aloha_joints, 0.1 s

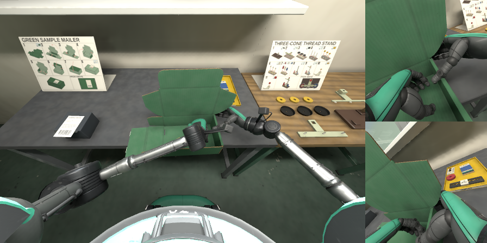R joints 4 48 -17 105 105 -31 10, 471 -139 867, -1 92 -39, 100 0 -1, 89, tips 9 -3 124, 21 101 125, 4 101 125, -12 102 121, -28 101 104. L joints 35 15 -67 109 0 -78 83, 416 -105 815, 5 -33 -94, -100 -7 -3, 44, tips 15 -17 125, 24 -76 126, 4 -77 126, -15 -79 123, -28 -79 110. Torso joints 260. Base. Head 0 47. Camera 124 0 1305, 60 0 -80, 0 -100 0
[0.617, 0.265, -1.172, 1.896, -0.004, -1.365, 1.440, 0.46, 0.015, -0.017, 0.125, 0.024, -0.076, 0.126, 0.004, -0.077, 0.126, -0.015, -0.079, 0.123, -0.028, -0.079, 0.110, 0.062, 0.829, -0.295, 1.834, 1.831, -0.548, 0.169, 0.93, 0.009, -0.003, 0.124, 0.021, 0.101, 0.125, 0.004, 0.101, 0.125, -0.012, 0.102, 0.121, -0.028, 0.101, 0.104, 0.260, 0.000, 0.000, 0.000, 0.000, 0.819]

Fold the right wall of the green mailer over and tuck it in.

[0.617, 0.265, -1.171, 1.895, -0.002, -1.363, 1.440, 0.46, 0.015, -0.017, 0.125, 0.022, -0.076, 0.126, 0.004, -0.077, 0.126, -0.012, -0.077, 0.122, -0.028, -0.079, 0.110, 0.066, 0.839, -0.282, 1.850, 1.832, -0.557, 0.162, 0.88, -0.007, 0.001, 0.121, 0.022, 0.101, 0.126, 0.004, 0.101, 0.125, -0.012, 0.102, 0.121, -0.028, 0.101, 0.104, 0.260, 0.000, 0.000, 0.001, 0.000, 0.818]
